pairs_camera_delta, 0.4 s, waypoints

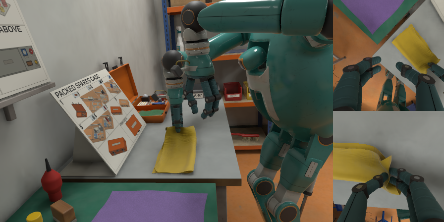R 40 59 921, 8 96 28, 2 -28 96, 0, tips 0 -9 146, 12 9 147, -12 7 148. L 92 -2 689, 10 95 30, -55 -20 81, 32, tips 0 25 145, 12 -24 147, -12 -24 147. Base. Camera 400, -9 -95 -30

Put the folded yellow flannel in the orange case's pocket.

R: position x=+18 y=-100 z=+100 rotation rx=-0.9 ry=-16.5 rz=-4.7 thumb thumb_x=+0 thumb_y=+31 thumb_z=-20 index index_x=+0 index_y=-24 index_z=-13 middle middle_x=+0 middle_y=-26 middle_z=-15 | L: position x=+0 y=+1 z=+0 grip=-1 thumb thumb_x=+0 thumb_y=+0 thumb_z=+0 index index_x=+0 index_y=+0 index_z=+0 middle middle_x=+0 middle_y=+0 middle_z=+0
